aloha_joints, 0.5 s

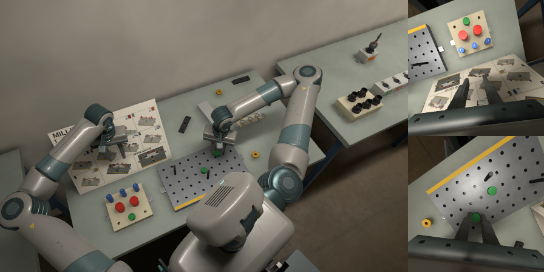R joints 107 65 -119 141 -97 76 -50, 392 -313 69, 0 0 -100, 82 57 0, 27. L joints 88 21 -80 96 89 -99 50, 605 46 159, 0 0 -100, 43 90 1, 41. Torso joints 706. Base. Camera -5 166 1136, 39 -39 -83, -66 -75 4
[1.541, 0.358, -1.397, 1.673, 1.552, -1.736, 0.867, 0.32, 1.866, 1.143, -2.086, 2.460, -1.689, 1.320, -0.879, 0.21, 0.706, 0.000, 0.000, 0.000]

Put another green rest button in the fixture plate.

[1.541, 0.357, -1.397, 1.673, 1.552, -1.737, 0.868, 0.32, 1.854, 1.142, -2.089, 2.459, -1.706, 1.315, -0.877, 0.00, 0.706, 0.000, 0.000, 0.000]
